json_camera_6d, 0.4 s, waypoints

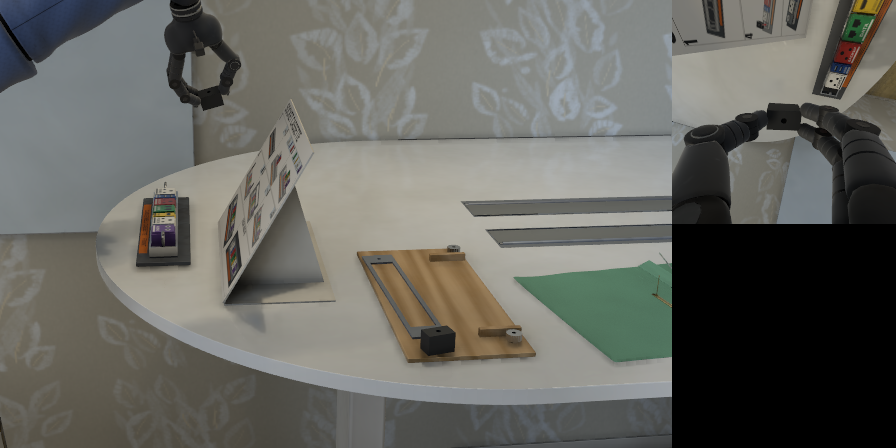R -260 -273 2023, 13 73 67, -96 25 -8, 39, tips 0 -31 176, 15 30 177, -15 30 178. Base. Camera 1728, 2 -95 -32
{"arm": {"position": [-0.260, -0.273, 2.023], "rotation": [0.228, 0.638, -0.736, -0.965, 0.250, -0.082], "gripper": 0.039, "thumb": [0.000, -0.031, 0.176], "index": [0.015, 0.030, 0.177], "middle": [-0.015, 0.030, 0.178]}, "base": [0.000, 0.000, 0.000]}

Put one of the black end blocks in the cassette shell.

{"arm": {"position": [-0.359, -0.176, 2.118], "rotation": [0.155, 0.360, -0.920, -0.986, 0.005, -0.164], "gripper": 0.024, "thumb": [0.000, -0.009, 0.168], "index": [0.015, 0.013, 0.172], "middle": [-0.015, 0.012, 0.173]}, "base": [0.000, 0.000, 0.000]}
